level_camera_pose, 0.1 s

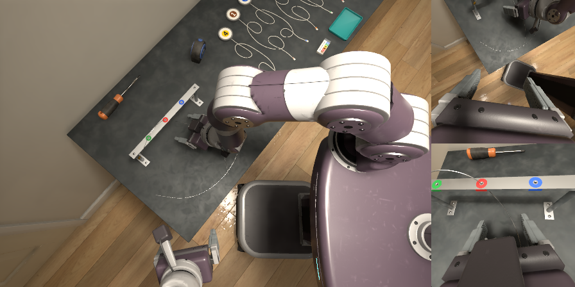R -85 857 252, -62 71 33, 46 -1 89, 76. L -47 635 -73, 3 94 35, 98 -10 19, 94. Camera 1719, 1 97 23, 100 -1 0
R479714313438571533546499589076 L488659232503594535598490519094

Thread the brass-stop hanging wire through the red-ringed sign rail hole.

R472712314431560541550499587076
